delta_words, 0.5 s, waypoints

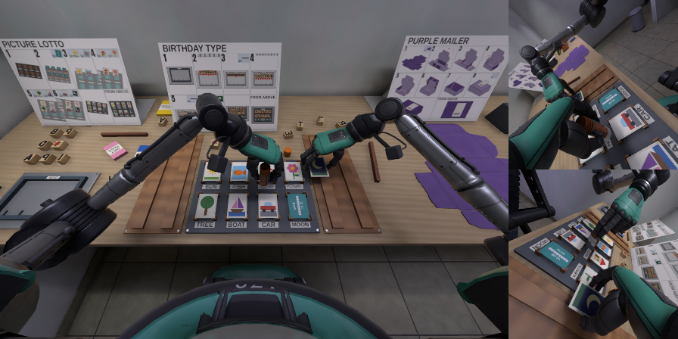R 202 435 316, -1 100 1, -100 -1 0, 52, tips 15 12 125, 24 79 126, 6 80 125, -10 42 58, -22 41 53. L 27 388 248, 0 100 -1, -100 0 -1, 18, tips 16 -31 124, 24 -65 125, 7 -63 125, -10 -43 55, -22 -42 50. Base. Head 0 48. Camera 492, 0 82 57, 100 0 0

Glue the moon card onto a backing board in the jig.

R left 65 down 2 near 104 tipnear 1 ccw 1 close 14t500506500i500497500m500497500r500499501l500500501 L left 72 down 3 away 52 tipaway 0 close 15t504474490i497517494m499510496r500500500l500500501 B500500500 E500500
